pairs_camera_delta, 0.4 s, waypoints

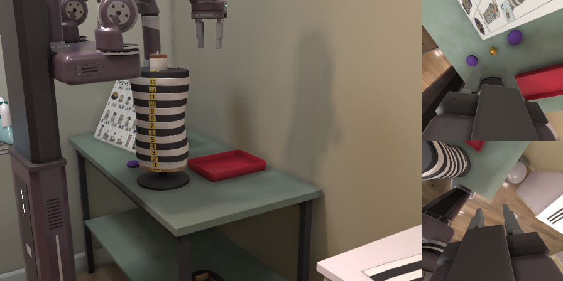R -4 -282 1442, 2 96 29, 96 7 -27, 45. L -223 -81 1961, -1 96 28, 100 0 3, 48. Base. Camera 1366, -1 -96 -28

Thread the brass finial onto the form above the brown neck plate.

R: position x=+0 y=+0 z=+0 | L: position x=+0 y=+144 z=+43 rotation rx=+0.1 ry=-0.9 rz=-0.7 | base forward=+0 left=+0 turn_left=+0.0
